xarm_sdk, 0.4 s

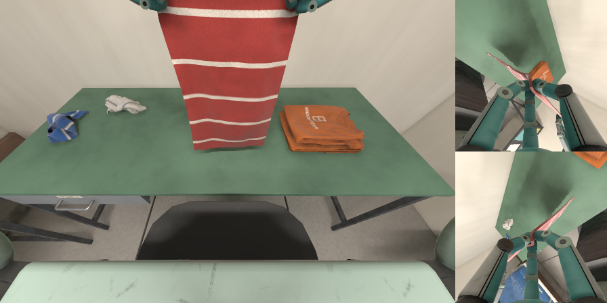R 476 -128 1319, 47 34 -81, -87 0 -50, 2, tips 0 -3 148, 10 8 147, -8 7 147. L 476 120 1320, 47 -34 -82, 87 -1 50, 0, tips 0 11 148, 5 -4 148, -5 -5 148. Base. Head 0 52. Camera 101 -5 1363, 61 0 -79, 0 -100 0
right.set_servo_cartesian([476.3, -128.0, 1319.0, -148.6, 17.4, -79.7])
right.set_gripper_position(11)
right.move_thumb(0.0, -3.3, 147.7)
right.move_index(9.6, 8.1, 147.3)
right.move_middle(-8.3, 7.0, 147.3)
left.set_servo_cartesian([476.5, 119.7, 1319.6, 148.5, 16.8, 79.5])
left.set_gripper_position(2)
left.move_thumb(0.0, 11.0, 147.7)
left.move_index(4.6, -4.1, 147.8)
left.move_middle(-4.9, -5.5, 148.2)
base.move(0.0, 0.0, 0.0)
head.move(0.0, 52.1)

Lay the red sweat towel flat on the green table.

right.set_servo_cartesian([475.7, -126.0, 1319.5, -148.6, 17.1, -79.7])
right.set_gripper_position(298)
right.move_thumb(0.0, 32.1, 119.4)
right.move_index(-29.6, -16.6, 107.9)
right.move_middle(29.0, -16.9, 108.5)
left.set_servo_cartesian([475.9, 123.2, 1320.0, 148.4, 17.0, 79.6])
left.set_gripper_position(321)
left.move_thumb(0.0, -25.0, 120.8)
left.move_index(-35.7, 20.8, 103.4)
left.move_middle(33.9, 19.2, 105.2)
base.move(0.0, -20.7, 0.0)
head.move(-0.2, 52.0)
